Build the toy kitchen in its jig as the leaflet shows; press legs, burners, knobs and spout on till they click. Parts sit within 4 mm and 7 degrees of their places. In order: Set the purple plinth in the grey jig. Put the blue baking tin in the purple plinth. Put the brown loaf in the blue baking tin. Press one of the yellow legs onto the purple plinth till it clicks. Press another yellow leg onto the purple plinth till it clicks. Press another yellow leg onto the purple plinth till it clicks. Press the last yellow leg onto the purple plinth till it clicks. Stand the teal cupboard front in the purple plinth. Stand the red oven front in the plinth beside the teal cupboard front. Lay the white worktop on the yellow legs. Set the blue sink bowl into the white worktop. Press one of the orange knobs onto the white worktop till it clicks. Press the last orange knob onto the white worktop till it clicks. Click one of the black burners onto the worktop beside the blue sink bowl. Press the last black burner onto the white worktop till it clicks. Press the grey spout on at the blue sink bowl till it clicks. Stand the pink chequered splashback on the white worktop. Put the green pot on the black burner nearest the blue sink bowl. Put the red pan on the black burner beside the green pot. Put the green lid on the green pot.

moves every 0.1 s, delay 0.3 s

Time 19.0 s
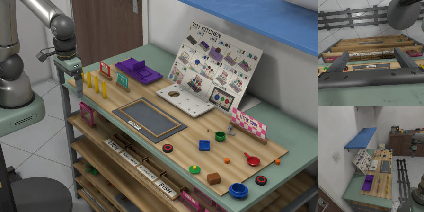C532 R421700595500600500436500577110e359622657

hold
R500497500
R500491500e500491500
R500484500e500482500
R500478500e500478500
R500474500e499479501
R500476500e499480500
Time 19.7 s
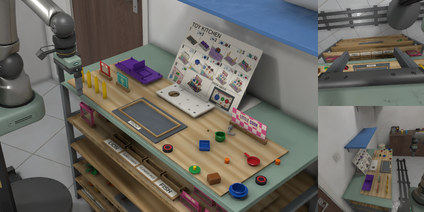C532 R421696595500600500436500577110e358618657

R500480500e500480500
R500481500e500480500
R500481500e500480500
R500482500e500480500
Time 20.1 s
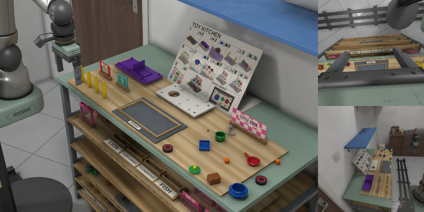C532 R421687595500600500436500577110e358611657

R500487500e501481499
Re501489499
hold
R500499500
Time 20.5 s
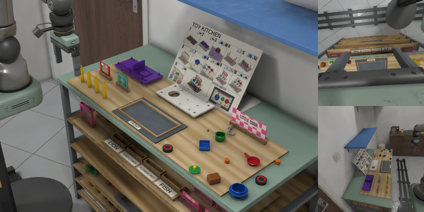C532 R421678595500600500436500577110e358600657

hold
hold
hold
B500496500
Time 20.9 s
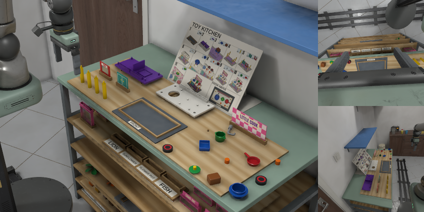C532 R421678595500600500436500577110e359599657

B500488500
B500480500
B500472500
B500465500
B500458499
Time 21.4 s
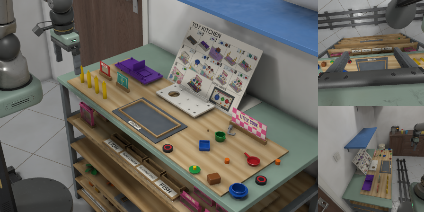C532 R422678593500600500436500577110e360599655

B500451499
B500446500
B500442500
B500438499
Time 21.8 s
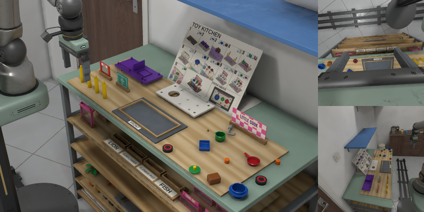C532 R434678580500600500436500577110e373599639

B501434499
B501432500
B500432500
B500432499
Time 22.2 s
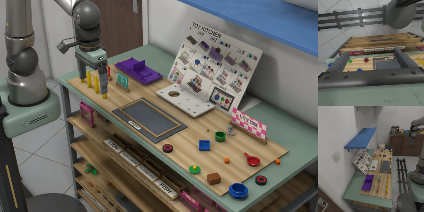C532 R451678559500600500436500577110e391599618

B500432499
B500434500
B501437500
B501441499
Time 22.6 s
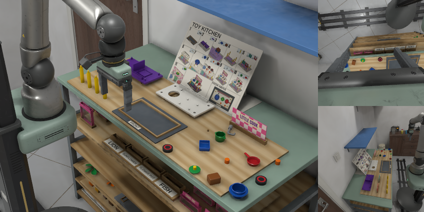C532 R471678535500600500436500577110e411599594

B500445499
B500451500
B500457500
B500463500
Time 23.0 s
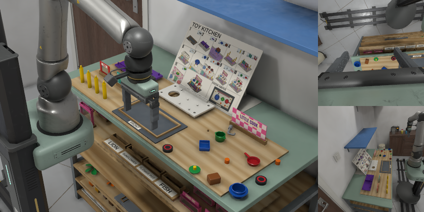C532 R489678514500600500436500577110e428599574

B500471500
B501479500
B501486499
hold
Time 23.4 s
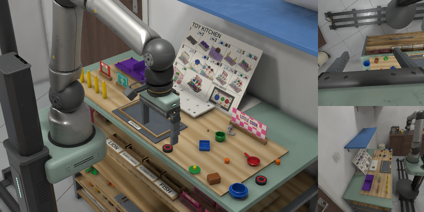C532 R501678499500600500436500577110e439599561

hold
hold
hold
hold
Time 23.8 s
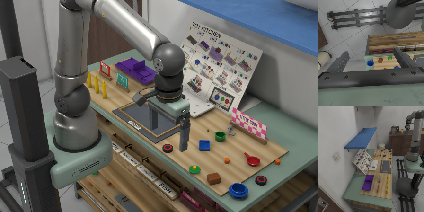C532 R504678495500600500436500577110e442599558

hold
R503503508
R506508518
R511513531
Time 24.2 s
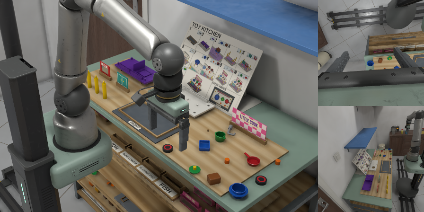C532 R504678496500600500436500577110e441599558

R515518542
R518521550
R519522554
R519523555
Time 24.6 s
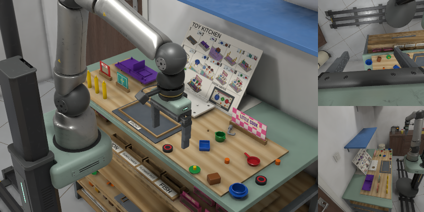C532 R507682506500600500436500577110e440598562

R519523554
R519523554
R519523555
R518522555
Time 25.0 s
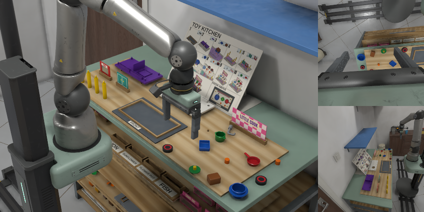C532 R516692530500600500436500577110e440598565

R516522556
R514522557
R512521557
R509520558
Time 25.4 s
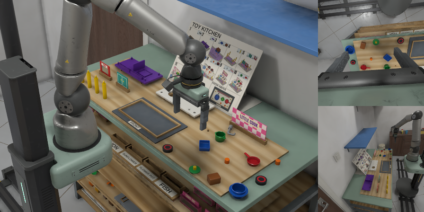C532 R523701552500600500437500577110e445599566

R506519558501499499460
R503518559501499500460
R500518560500500500460
R498517560500500500470
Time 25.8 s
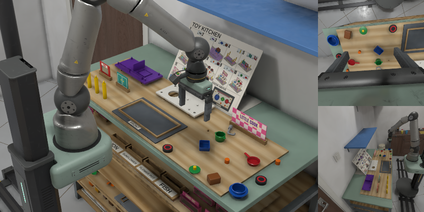C532 R528711577500600500436500577110e454601570

R494515560
R491514559e515509518
R489514559
R486513558
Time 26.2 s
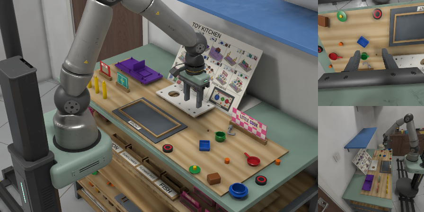C532 R528720607499600500436500577044e464605580

R483512559
R480511558
R478510557
R476508557
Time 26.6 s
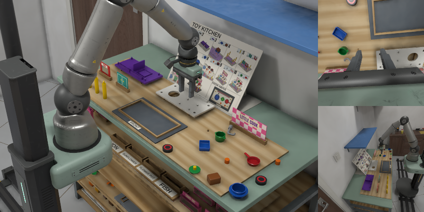C532 R522726634500600500436500577044e470610591

R474507556
R473507555
R473508555
R473508556
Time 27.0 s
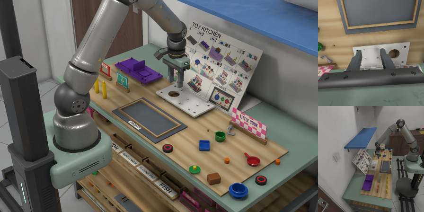C532 R511730660499600499436500577044e470615605

R472507556
R472507555
R473507555501499499500
R473507555
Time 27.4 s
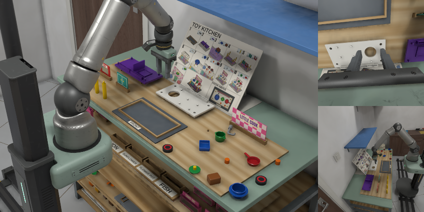C532 R499733684500600500436500577044e468623620

R473507555
R473508555
R473508555
R474507552
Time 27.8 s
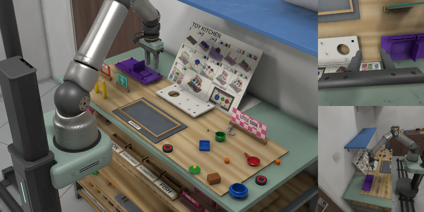C532 R488736706500600500435500576044e465631632

R477506546
R483504534
R489503523
R495501511
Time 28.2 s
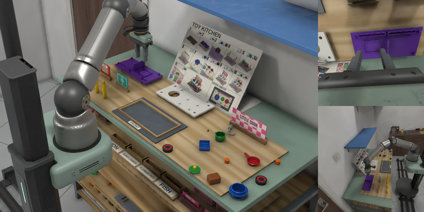C532 R475740733500600500435501576044e457652651

hold
hold
hold
R500500501
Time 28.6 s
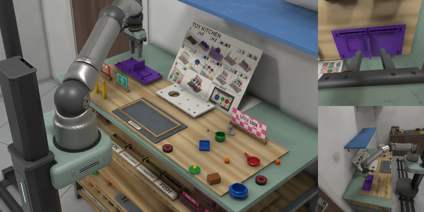C532 R470741741500600500435500576044e454659655

hold
R502505500500500500486
R504514499
R505524499499500501500
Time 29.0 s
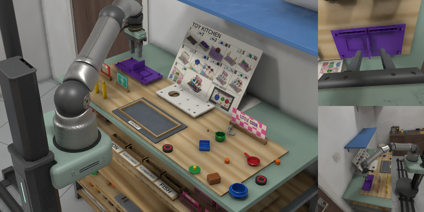C532 R470741741500600500435500576044e454659655

R505530499
R504531499
R501525499
R500517500
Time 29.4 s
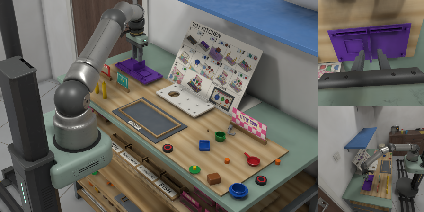C532 R472748741500600499435500576030e455662656

hold
hold
R500499500501501500470
hold
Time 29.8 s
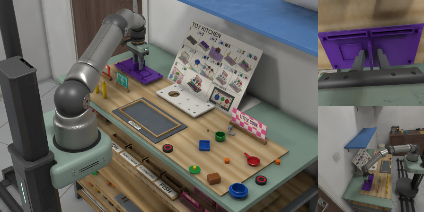C532 R473758741499600499435500576030e456668657

R500500500500500500500
hold
hold
hold
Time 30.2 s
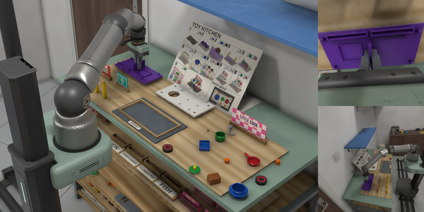C532 R473758741500600500436500577005e456668657

R500492497
R501483493e505482493
R503475480e509464484
R506473466
R508472454
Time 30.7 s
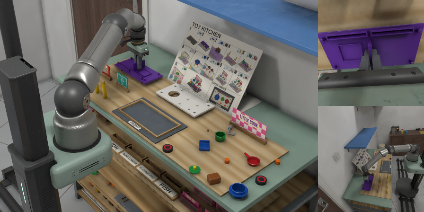C532 R473756740500600500436500577005e457664656

R508475447
R508477444
R508479444
R509488443499499500500
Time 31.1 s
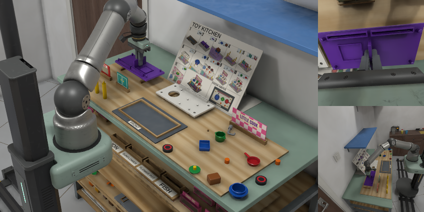C532 R476744723500600501436499577005e461640642

R509496441
R510499441
R510501441
R509506442
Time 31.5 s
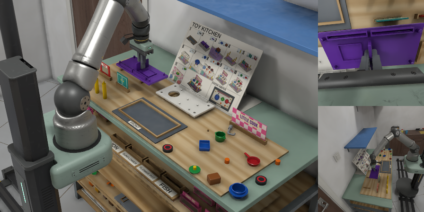C532 R480737698500600500435500576005e462623625

R509511442
R509516443
R509521446
R508523452
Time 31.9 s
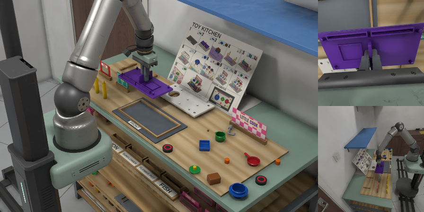C532 R484739672500600500435500576005e462614611

R506523459
R504521473
R502517487
R501509495
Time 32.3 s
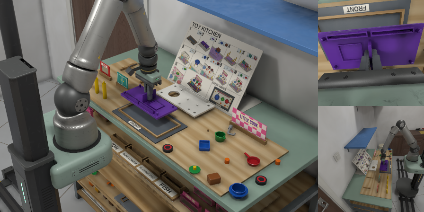C532 R488749649500600500435500576005e466613606

hold
R500500500
hold
hold
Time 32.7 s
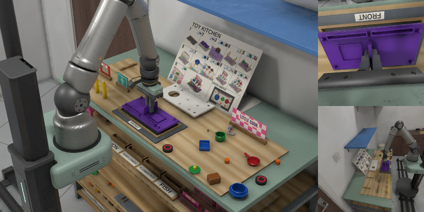C532 R489755643500600500435500576005e469615607

hold
R498503501
R496508501
R497510501
R499509500500501500500
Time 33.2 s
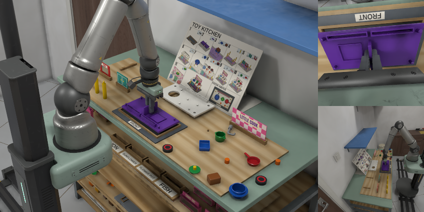C532 R488755643500600500435500576005e469616608

R500506500
R500502500500500500500
hold
hold
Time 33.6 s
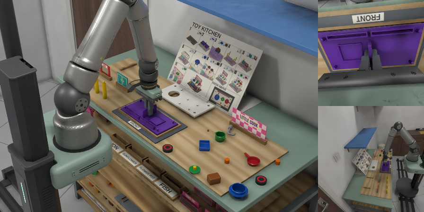C532 R487759643500600500436500577005e470618611

R500500500500500500513
hold
hold
hold
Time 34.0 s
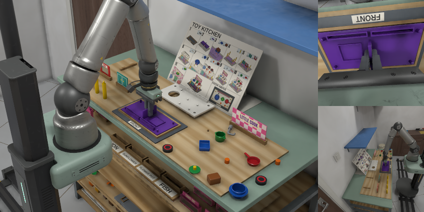C532 R487759643500600500436500577018e470618611

R500496500
R500487500
R500476500
R500467500
R506469495500502500540
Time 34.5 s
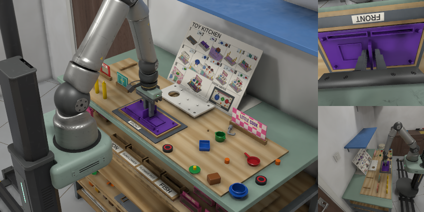C532 R487759643500600500436500577018e469617610

R515478487500505500540e497489478
R525489478500510500539e506495481
R535498469500514500500e512500484
R541504465500516500500
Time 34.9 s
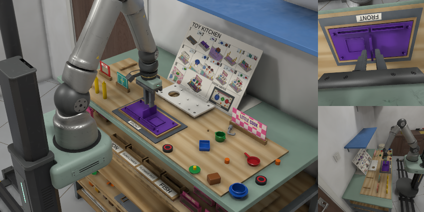C532 R488746643500600500437500577033e464611602

R543508463500517500500
R544510462500517500500
R544510462500517500500
R543510463500517500500
